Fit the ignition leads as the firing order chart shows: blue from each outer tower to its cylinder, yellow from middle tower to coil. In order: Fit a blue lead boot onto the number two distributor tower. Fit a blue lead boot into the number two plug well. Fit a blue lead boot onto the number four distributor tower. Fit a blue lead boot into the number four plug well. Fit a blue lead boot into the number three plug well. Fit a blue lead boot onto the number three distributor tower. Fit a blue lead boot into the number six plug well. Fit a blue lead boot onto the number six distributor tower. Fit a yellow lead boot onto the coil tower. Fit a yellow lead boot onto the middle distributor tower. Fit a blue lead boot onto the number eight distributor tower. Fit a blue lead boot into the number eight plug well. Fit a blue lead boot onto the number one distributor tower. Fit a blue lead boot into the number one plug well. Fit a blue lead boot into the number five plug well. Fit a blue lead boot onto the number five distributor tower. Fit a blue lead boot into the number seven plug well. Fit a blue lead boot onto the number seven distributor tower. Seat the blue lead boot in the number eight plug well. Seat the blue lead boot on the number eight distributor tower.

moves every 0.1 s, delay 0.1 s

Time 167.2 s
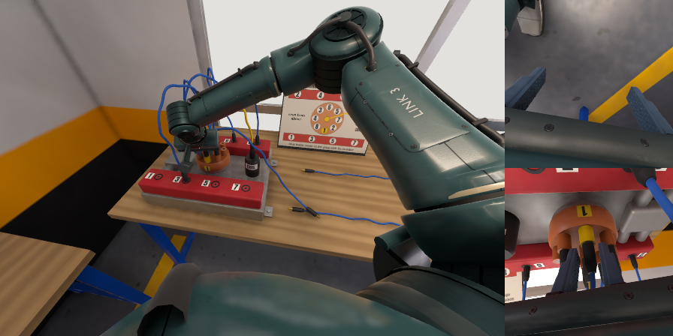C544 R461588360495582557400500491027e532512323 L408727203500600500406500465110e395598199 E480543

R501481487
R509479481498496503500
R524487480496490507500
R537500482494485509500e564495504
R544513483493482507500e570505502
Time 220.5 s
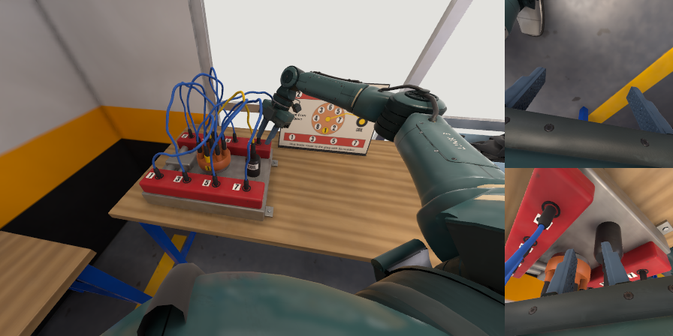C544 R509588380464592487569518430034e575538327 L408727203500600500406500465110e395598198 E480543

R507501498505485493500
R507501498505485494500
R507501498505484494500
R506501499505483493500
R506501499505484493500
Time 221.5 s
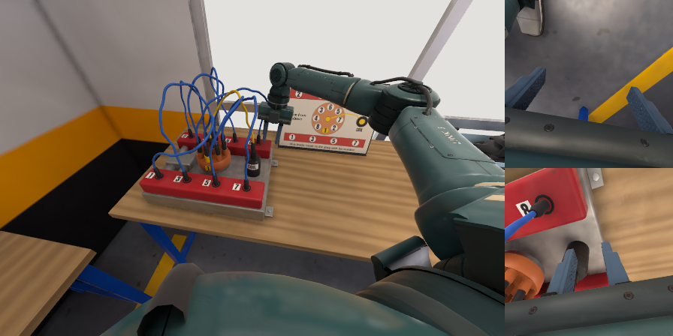C544 R515589379491599491597507476034e571536328 L408727203500600500406500465110e395598199 E480543

hold
hold
hold
R501500499
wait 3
R503499497498509503493e508498498
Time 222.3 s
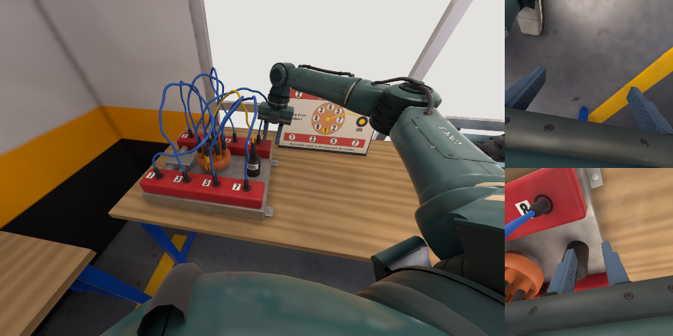C544 R515589378491599491597507476034e572536328 L408727203500600500406500465110e395598199 E480543

R506498494496518507500
R507497493496521508500
R506498495496521508500
R504498497496521509500
R502499499495521509500
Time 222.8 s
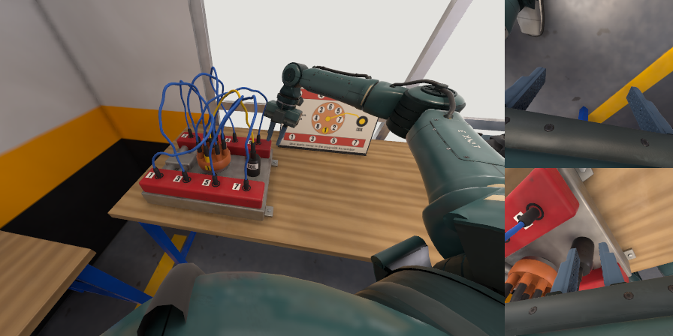C544 R518587376477597490584515448027e581536325 L408727203500600500406500465110e395598198 E480543

R500499502495521508500e514503493
R498500504496522508500
R498500506496522508500
R497500506496521509500
R497499506496520509500
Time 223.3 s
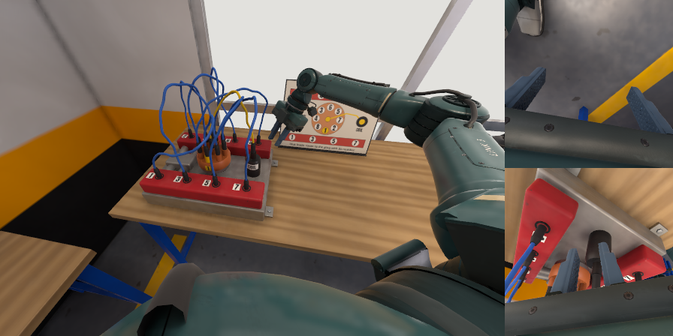C544 R518588377459591496553520417027e589539321 L408727203500600500406500465110e395598199 E480543

R498500506496521508500e512501494
R498499507496521508500e511499493
R498499507496521508500
R498500507496521508500
R497501508496521509500
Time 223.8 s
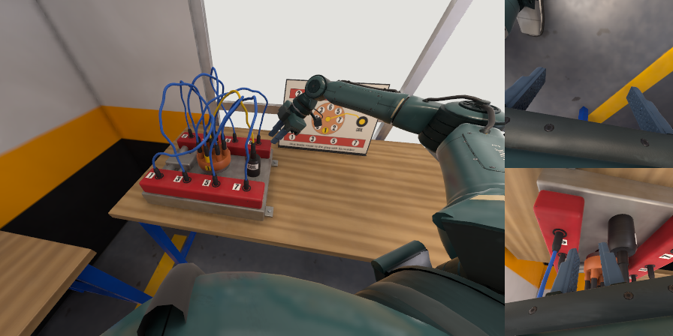C544 R516587381445583509512518403027e595540318 L408727203500600500406500465110e395598199 E480543

R496503510496521509500
R495506512496521508500
R493508514496521508500
R493509515496521509500
R493509515496520508500e496500503
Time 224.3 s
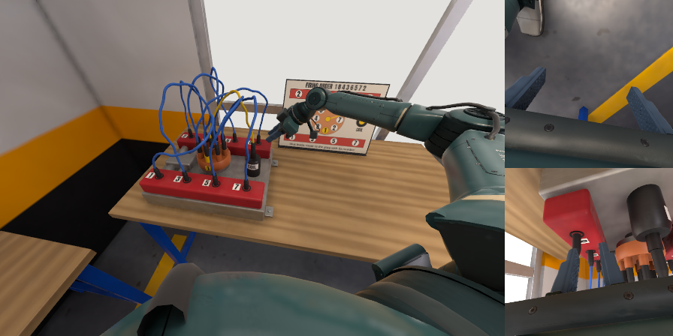C544 R513590387440575526470509405027e597543316 L408727203500600500406500465110e395598199 E480543

R494508514496518507500e495497504
R496504509498512505500e497498502
Re500501500
hold
hold
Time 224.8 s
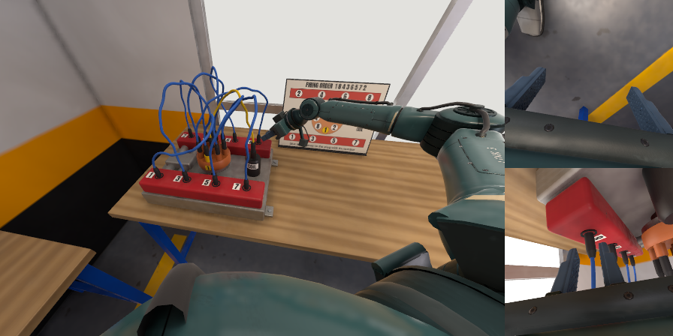C544 R511592392440571538446500416027e596542317 L408726203500600500406500465110e395598198 E480543

R494505503
R488510506
R487512507
R489512507
R492510505
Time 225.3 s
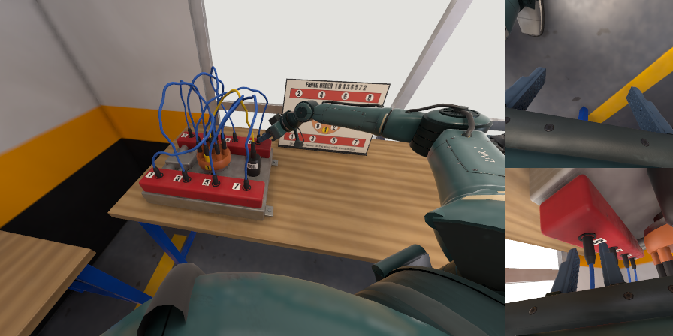C544 R507596394440571538446500416027e592544320 L408726203500600500406500465110e395597198 E480543

R494507504
R497504502
hold
hold
R500500500500500499473
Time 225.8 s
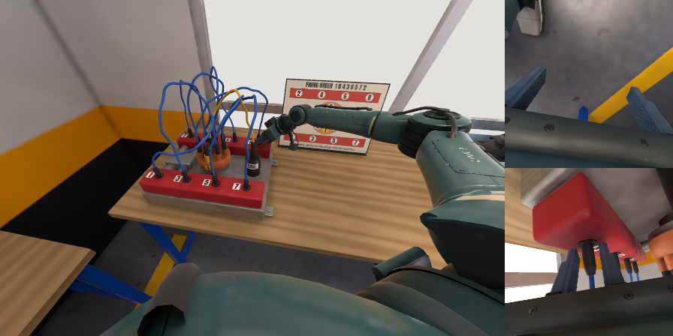C544 R504599396440571538446500416027e588546322 L408726203500600500406500465110e395597198 E480543

hold
hold
hold
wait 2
R501504500
R501509499
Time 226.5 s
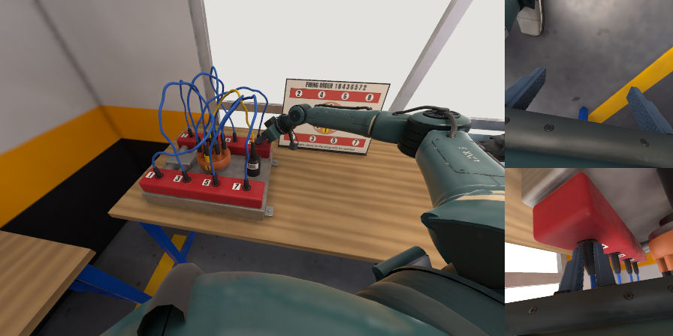C544 R504599396441571538446501416015e588546322 L408726203500600500406500465110e395597198 E480543

R501512499
R501515499
hold
hold
R501514499
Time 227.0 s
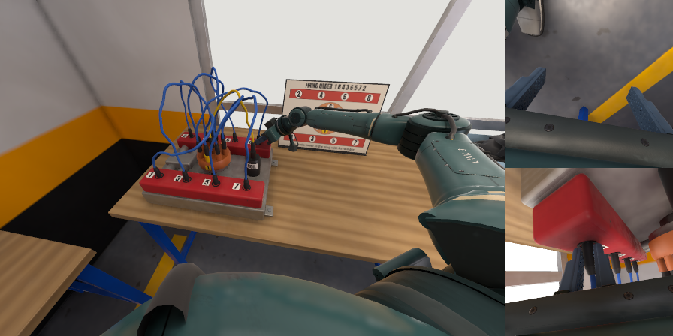C543 R504600397440569540446501416015e588547322 L408727204500600501406500465110e395598199 E480543

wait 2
R501506500
R500500500
R500499500
R500498500
hold
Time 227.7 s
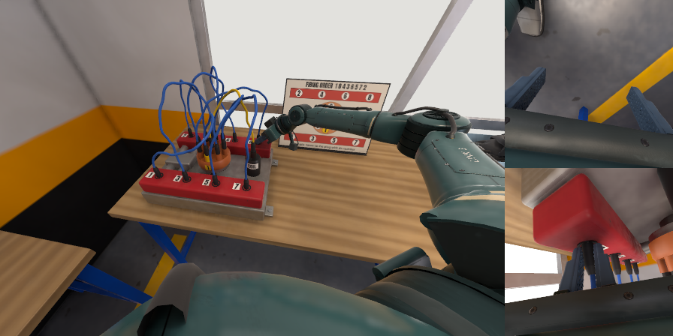C544 R504600396441571538446501416015e588546322 L408726203500600500406500465110e395597198 E480543

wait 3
R501497500
R501496500
R501496500500500501500
hold
hold
R501496500501500500512 L500482521500500500460
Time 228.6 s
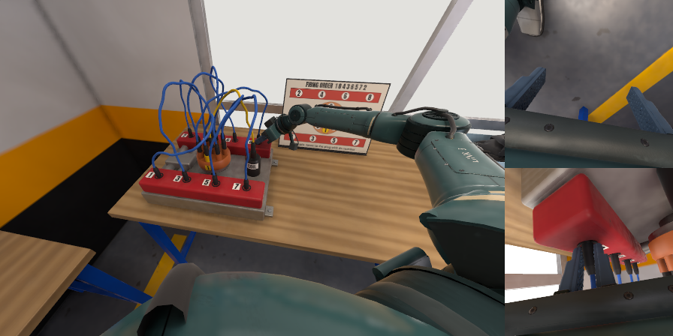C544 R504600396441571537446500416015e588546321 L408726203500600500406500465110e395597198 E480543

L500463541500500500460
R501500499 L499456546500500500460
L501456545500500500460
L501455546500500500460
R501500498 L502454545500501500460
